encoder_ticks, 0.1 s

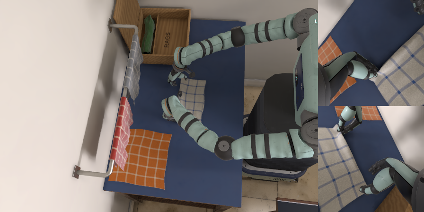R joints 60 20 -29 72 75 -112 53, 578 -99 63, -36 -12 -93, 86 33 -38, 47, tips 13 10 105, 18 69 105, 4 69 105. L joints 76 26 -67 54 98 -91 71, 579 81 23, -53 -4 -85, -85 0 53, 0, tips 12 -34 105, 21 -40 105, 4 -43 106. Torso joints 227. Base. Camera 478 561 1364, 13 -37 -92, -99 -13 -9
2727,2276,1716,2863,2900,773,2652,47,13,10,105,18,69,105,4,69,105,2918,2340,1286,2668,3165,1018,2861,0,12,-34,105,21,-40,105,4,-43,106,227,0,0,2048

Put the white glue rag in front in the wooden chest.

2710,2280,1715,2902,2909,796,2572,47,13,10,105,18,69,105,4,69,106,2918,2340,1286,2668,3164,1018,2861,0,15,-51,99,17,-31,101,4,-36,103,227,0,0,2048
